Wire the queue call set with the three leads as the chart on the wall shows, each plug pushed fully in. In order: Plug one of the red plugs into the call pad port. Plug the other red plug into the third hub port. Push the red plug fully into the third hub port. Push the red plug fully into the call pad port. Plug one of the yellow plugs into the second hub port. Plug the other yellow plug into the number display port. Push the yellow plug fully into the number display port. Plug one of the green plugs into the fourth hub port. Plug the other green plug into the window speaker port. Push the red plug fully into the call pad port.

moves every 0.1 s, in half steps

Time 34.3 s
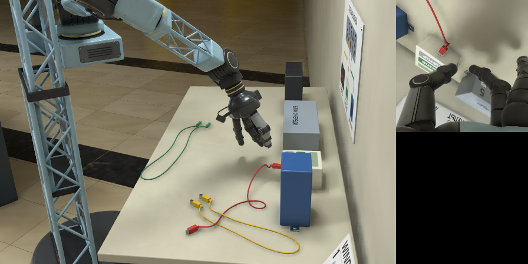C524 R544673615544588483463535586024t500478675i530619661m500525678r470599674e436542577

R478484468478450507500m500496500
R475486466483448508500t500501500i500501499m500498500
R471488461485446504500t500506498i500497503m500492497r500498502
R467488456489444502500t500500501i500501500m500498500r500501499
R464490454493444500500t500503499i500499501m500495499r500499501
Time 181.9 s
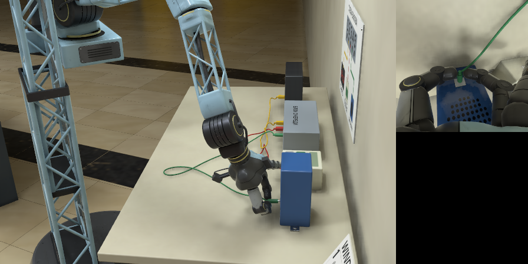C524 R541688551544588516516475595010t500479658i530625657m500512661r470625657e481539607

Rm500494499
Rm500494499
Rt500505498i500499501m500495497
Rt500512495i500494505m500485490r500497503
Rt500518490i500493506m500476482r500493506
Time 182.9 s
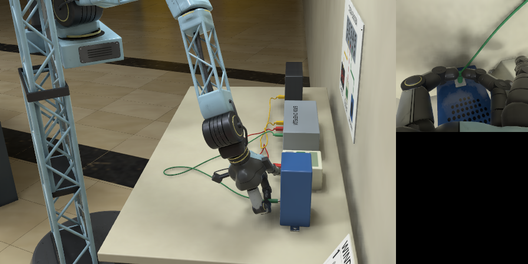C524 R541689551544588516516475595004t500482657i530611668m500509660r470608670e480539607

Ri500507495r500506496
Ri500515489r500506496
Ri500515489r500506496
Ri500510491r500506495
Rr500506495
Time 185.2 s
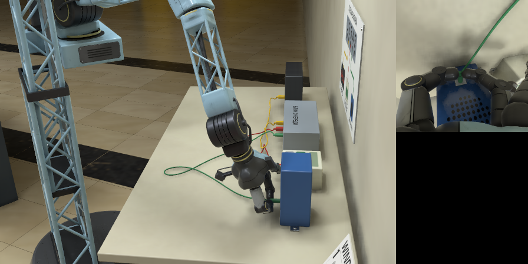C524 R543688551543589515520475595004t500482657i530626655m500509660r470614666e482539608

R504498501
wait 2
Rt500501501i500499502m500507500r500505496
R504498501t500497502m500513500
Rt500494502m500516499r500505496
R504500505t500493501m500513499r500505496
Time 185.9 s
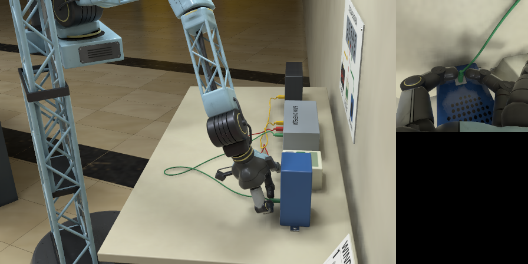C524 R543688551543589515519475595017t500480658i530625656m500520660r470617664e482539608

Rm500503500r500505496
R500500500t500496500m500498501r500505496
R498500496t500499500m500496501r500505496
R497500498t500501500
R497498501t500502500
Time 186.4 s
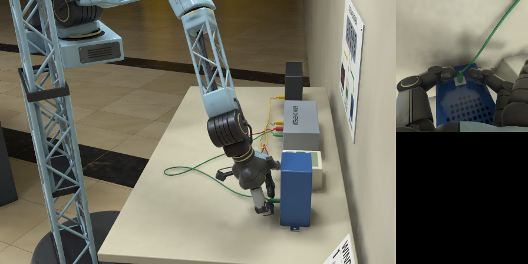C524 R543688551543589515519475595024t500475658i530625657m500522660r470623658e482539608

R497498501r500502498
R497496501
R496490499
R487478498
R473464501497500501500
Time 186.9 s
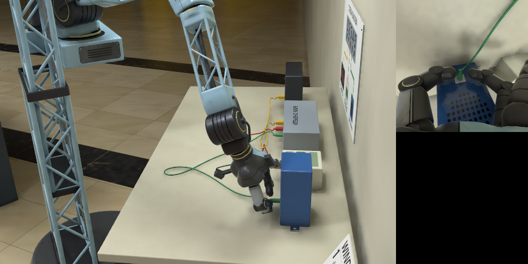C524 R541686551543589515519475595022t500476658i530625657m500521660r470623659e481537609

R458450501493500503500
R452438504489500502500
R453442505488500504500
R462456503491500503500e483444515
R477474502e486466507
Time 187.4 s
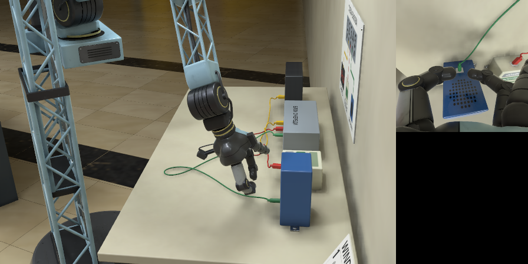C524 R530672551542591506520484597022t500476658i530625657m500521660r470623659e476519613

R488488499499500502500
R497498501
hold
hold
Rt500498503m500503503
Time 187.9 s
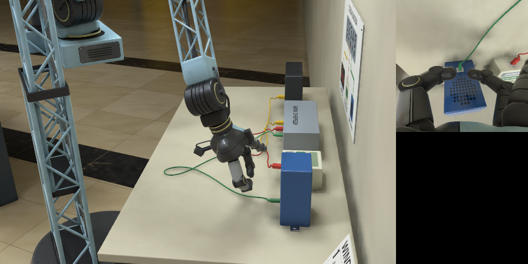C524 R528671551541591506520485597022t500476658i530625657m500521660r470623659e475517614

Rt500484513m500517513
Rt500460521m500542520
Rt500446516m500556514
Rt500448505m500549504
Rt500469498m500529497
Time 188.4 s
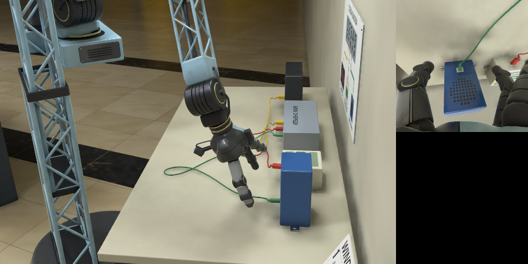C524 R529671551541591506520485597141t500419679i530625657m500583680r470623659e476517614

Rt500482496
Rm500504499
hold
R501496503t500502499m500496500r500502498
R501490506498500499500t500506499m500492500
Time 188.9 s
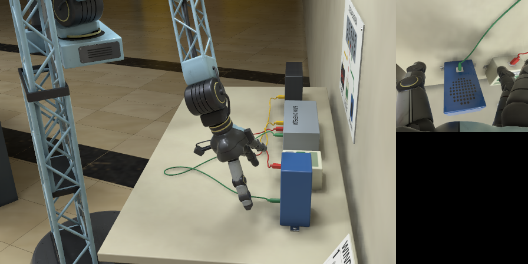C524 R529670551541591506520485597152t500410676i530625657m500587678r470622659e476517614

R502486508t500509500m500490500
R503486509499500497500t500510500m500490500
R503486509499500497500t500510500m500490500
R502486508t500508500m500489500
R503486514497500498500t500506499m500489499
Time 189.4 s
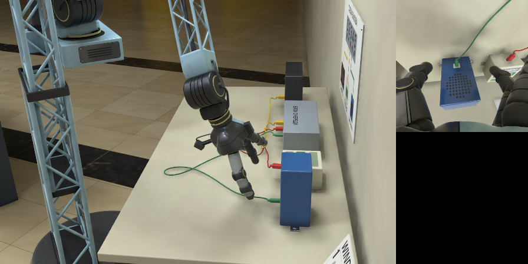C524 R529666554543590505520486597123t500424677i530625657m500570678r470622660e474513616

R505486521496500495500t500506500m500489500
R506488523497500493500t500507499m500489500
R506490526497500493500t500508499m500489500
R507488529497500493500t500508500m500489500
R509488530496500495500t500509500m500489500
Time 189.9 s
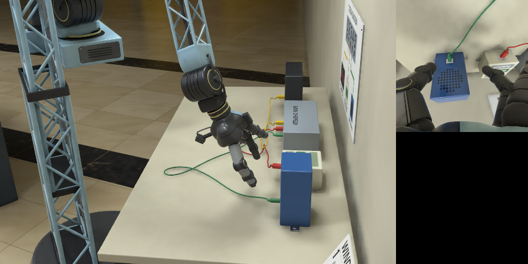C524 R531663561548588501519488597096t500434676i530625657m500553678r470622660e471507617

R507490529496500495500t500509500m500489500
R508496532496500492500t500509500m500489500e480484494
R508500532496500492500t500509500m500488500e478488490
R508500532496500492500t500510500m500488500
R510502536497500491500t500509500m500488500
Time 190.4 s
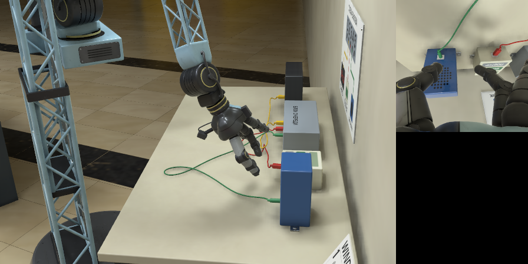C524 R534662569554584498519491598066t500447676i530625657m500536678r470622660e466503616

R510504536497500491500t500510500m500488500
R508504534496500492500t500511500m500489500
R510502536496500492500t500512500m500495500
R510502536496500492500t500512500m500495500
R508504534496500492500t500512500
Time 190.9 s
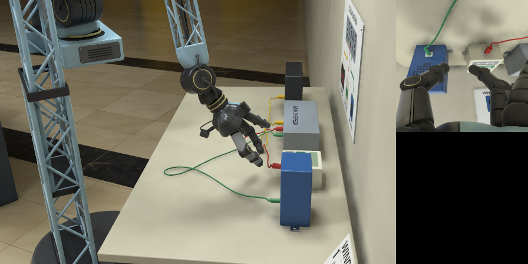C524 R537663579560580494519493598038t500462676i530625657m500524678r470622660e469502619

R509504533496500492500t500512500
R508504534496500492500
R508504532496500492500t500506498i500499501m500489496r500501499
R508506532496500492500t500501500i500500499m500499500r500503497
R508510532496500492500t500504500m500502501
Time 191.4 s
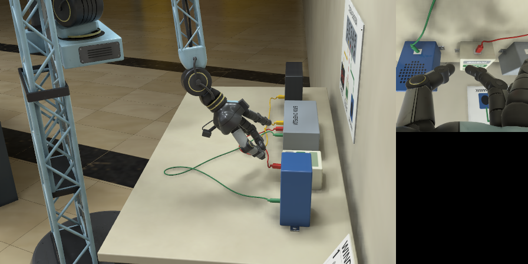C524 R539665587565575491518496598022t500472675i530623659m500518677r470621660e475503625

R509514530496500492500t500505499i500499500m500496499r500502498
R508514527496500492500t500512496i500498502m500484493r500498501
R505516528497500493500t500501500i500505496m500503500r500505496
R505516528497500493500i500505496m500509503r500503497
R508514524494500494500i500505496r500503497
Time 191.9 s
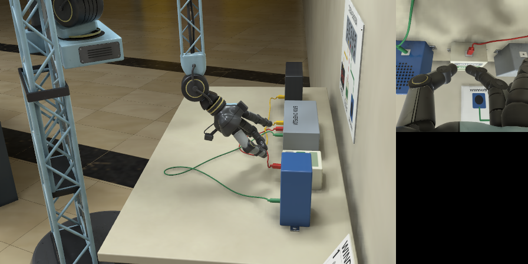C524 R541669595570570489518498598019t500477675i530623659m500519677r470619662e482508629

R505514521496500495500i500503497r500505496
R503514517498500496500
R502514511
R502512511499500497500i500504497r500505496
R504512512498500496500
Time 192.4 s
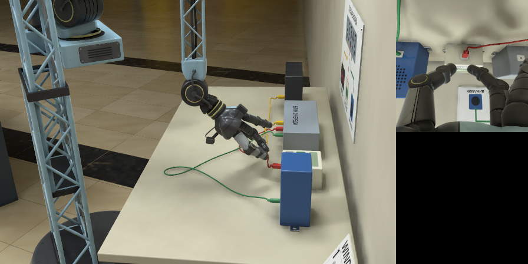C524 R542672599572568487518499598023t500476675i530623658m500522678r470624658e486513632

R502514511i500502498e509516497
R503510507e504512493
R501504503e501508496
Re502504501
hold
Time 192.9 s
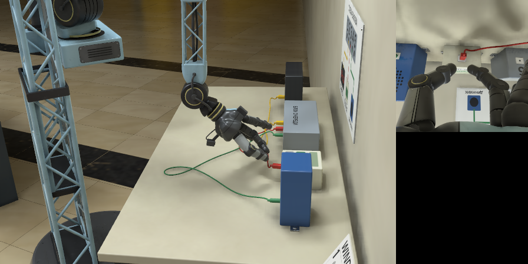C524 R543674600573567487518500598023t500476675i530625657m500522678r470625657e488515631

hold
R512508501
R524518500
R529530500
R526534501
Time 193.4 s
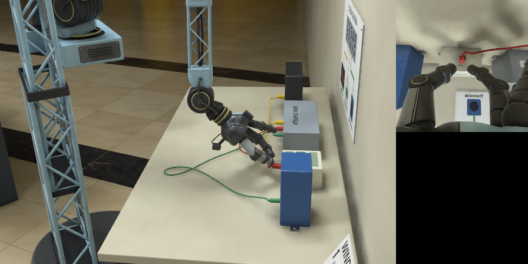C524 R548679600573567487518500598023t500476675i530625657m500522678r470625657e490519632

R516532501
R506526502
R499520502
R500514500
hold
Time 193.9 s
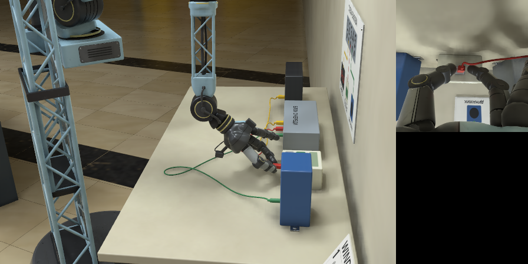C524 R549685600573567487518500598023t500476675i530625657m500522678r470625657e493525631

R500502500
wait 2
Rt500502500m500497500
R499500502t500504500m500495500
Rm500495500
Rt500504500m500495500
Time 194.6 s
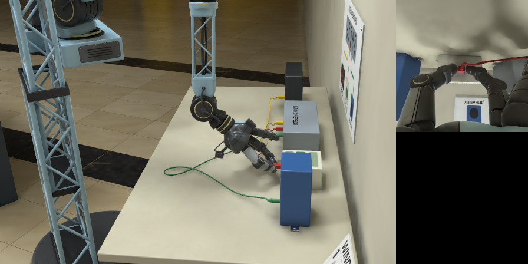C524 R549685600573567487518500598015t500479675i530625657m500517678r470625657e494526631

R500500500t500504500m500495500
Rt500499500m500499500
Rt500509496i500497503m500485493r500496503
Rt500519491i500493506m500470484r500493506
Rt500527487i500493506m500460476r500493506
Ri500492506m500462478r500492506
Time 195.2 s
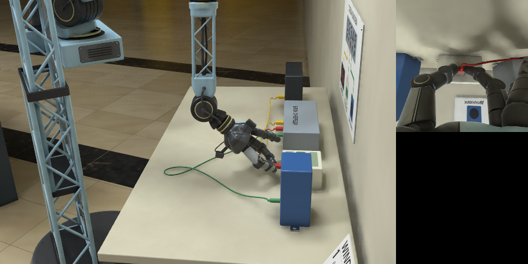C524 R549685600573567487518500598009t500481675i530619662m500514677r470619661e494526631

Ri500492506r500492506
Ri500492506m500462477r500492506
Ri500492505r500492505
Ri500492505r500492505
Ri500492505r500492505
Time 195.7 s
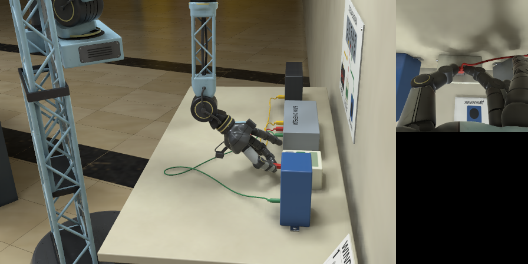C524 R549685600573567487518500598009t500481675i530607670m500514677r470607670e494526631

Ri500512491r500512492
Ri500515489r500515489
Ri500515489r500514489
Ri500511491r500512490
Ri500507494
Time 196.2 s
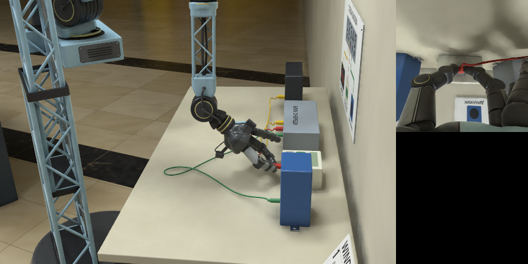C524 R549685600573567487518500598009t500481675i530622659m500514677r470621660e494526631

hold
hold
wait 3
R498498499
R499498494
R500498493
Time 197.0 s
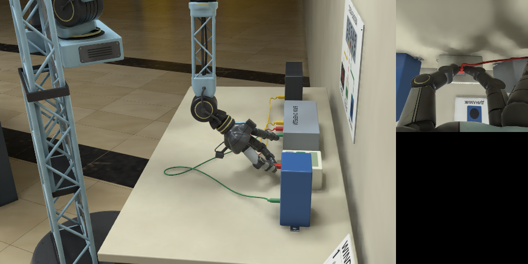C524 R549685600573567487518500598009t500482675i530626656m500514677r470627655e494526631

R503498492
R506498492
R509498494
R512498493499500497500
R513498492
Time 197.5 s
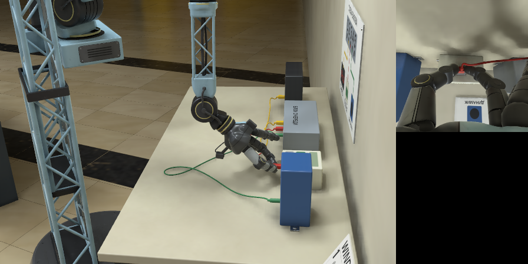C524 R550685599573567487517500599009t500482675i530626656m500514677r470627655e493526631

R514498493
R516498494
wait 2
R513498495
R511498495
R509498497
hold
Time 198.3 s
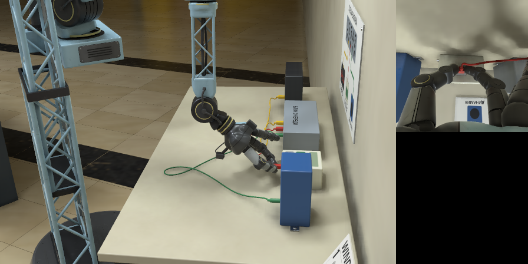C524 R550685599573567487517500599009t500482675i530626656m500514677r470627655e493526631

hold
Rt500513495m500479491
Rt500499500m500499500
R509498497m500500501
Rm500500499
R504500498t500499500m500499499
Rm500500499
Rt500496500m500502500
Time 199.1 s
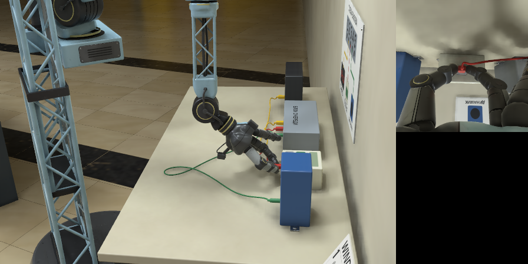C524 R551685599573567487517500598014t500479675i530626656m500517677r470627655e494526631

hold
Rt500498500
Rt500501500
Rt500501500m500502500
R497500501t500499500i500499501m500503500r500499501
R496500502t500498501m500503501
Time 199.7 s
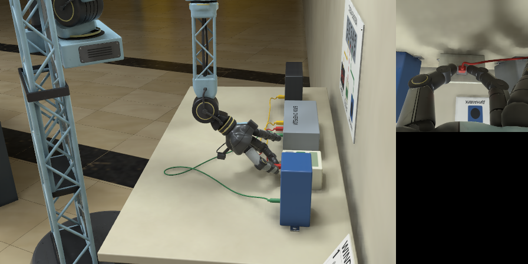C524 R551685599573567487518500598020t500477675i530626656m500521677r470626656e493526631

R494498501r500499501
R494496501t500498501m500502501r500499501
R494490501m500501500
R494482501e489482498
R492474502e486472500
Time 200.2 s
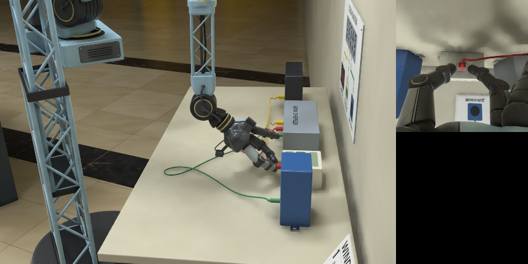C524 R549682599573567487518500598024t500475676i530625657m500523678r470625657e492524631

R483464503e481464499
R473454504e479454505
R471454504e478454507
R477464506e481464504
R486478503
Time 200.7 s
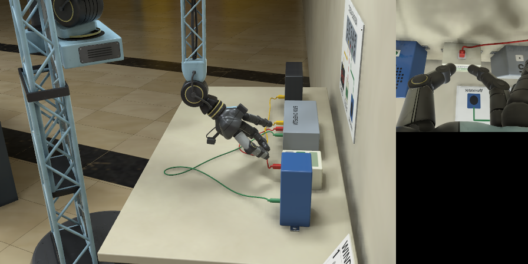C524 R543672600573567487518500598024t500475676i530625657m500523678r470625657e487513632

R494492501
hold
hold
hold
R484484502t500497500m500503500
R468466505t500493500m500507500
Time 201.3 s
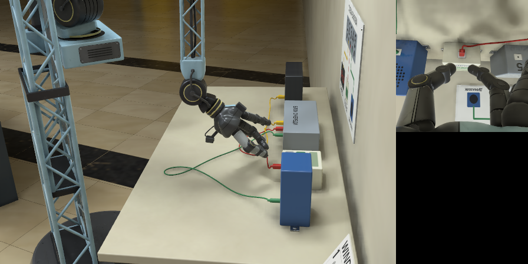C524 R541670600573567487518500598025t500475676i530625657m500523678r470625657e486511632

R450448510t500490500m500510500
R442438511t500489500m500511500
R436434512t500488500m500511500
R434434511t500491500m500508500
R447446507m500505500e452444504
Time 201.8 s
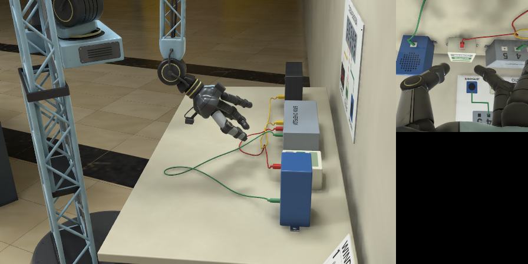C524 R525654603573567487518500598055t500460676i530625657m500538678r470625657e475495635

R464462507
R482480505
hold
hold
hold
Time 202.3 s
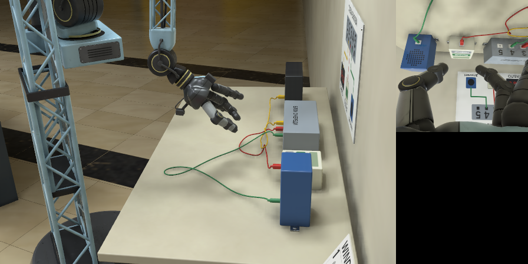C524 R520649604573567487518500598059t500458676i530625657m500540678r470625657e470490636

hold
hold
hold
hold
hold
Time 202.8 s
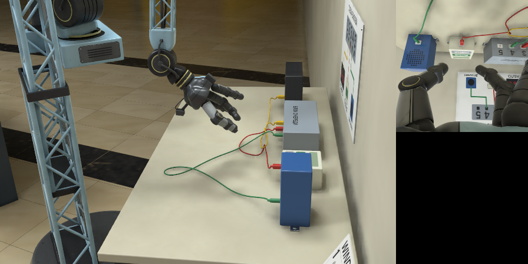C524 R520649604573567487518500598059t500458676i530625657m500540678r470625657e470490635

hold
hold
hold
hold
hold
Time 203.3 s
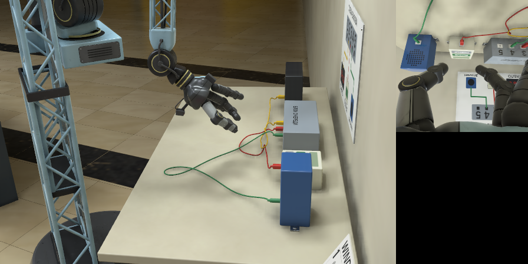C524 R520649604573567487518500598059t500458676i530625657m500540678r470625657e470490635

done
